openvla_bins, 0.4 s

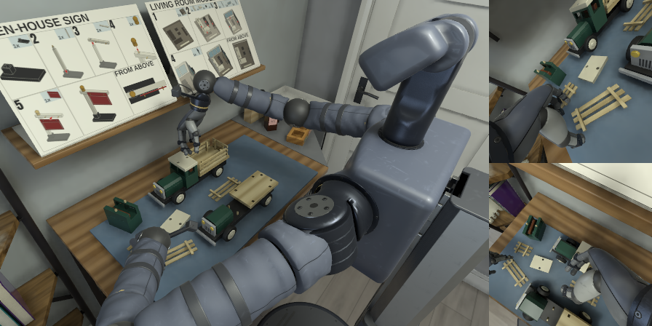R -174 -43 959, 18 98 5, -75 10 65, 27, tips 15 26 125, 24 68 126, 6 68 125, -10 41 66, -22 39 59. L -258 270 854, -4 77 63, 55 55 -63, 49, tips 16 -3 124, 15 -91 126, 6 -44 74, -10 -40 66, -21 -40 59. Base. Camera 820, 5 -77 -63

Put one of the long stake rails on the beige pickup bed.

117 133 120 128 128 128 71 128 128 128 128 128 128 128 128 128 128 128 128 128 128 128 128 128 128 128 128 128 131 128 128 128 128 128 128 128 128 128 128 128 128 128 128 128 128 128 128
